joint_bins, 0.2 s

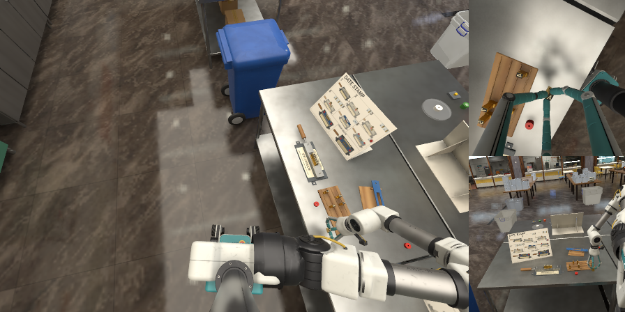R joints 25 114 -78 125 -103 36 102, 156 -478 917, 1 -1 -100, -15 99 -2, 8, tips 0 -4 198, 13 7 199, -12 6 199. Torso joints 494. Base. Camera 33 -11 1997, 42 2 -91, 4 -100 -1

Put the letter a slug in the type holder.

131 116 156 134 108 156 127 0 128 129 127 127 128 127 129 127 127 128 128 128 128
